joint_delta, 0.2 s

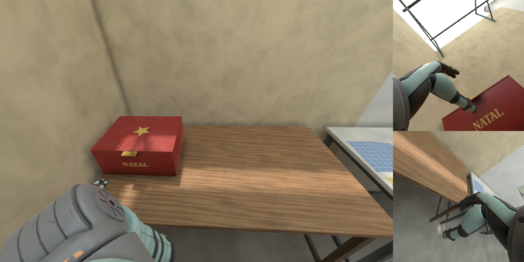R joints 25 64 -25 132 73 -90 69, 407 -239 1023, 0 0 -100, 97 25 0, 62, tips 12 2 105, 18 76 105, 4 76 105. L joints 22 -1 140 104 154 -138 -26, 91 525 985, 89 38 -25, -20 -17 -96, 79, tips 13 7 104, 18 -85 106, 3 -85 105. Torso joints 339. Base. Head 43 34. Camera 77 60 1485, 58 56 -59, 68 -73 -3

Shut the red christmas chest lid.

done
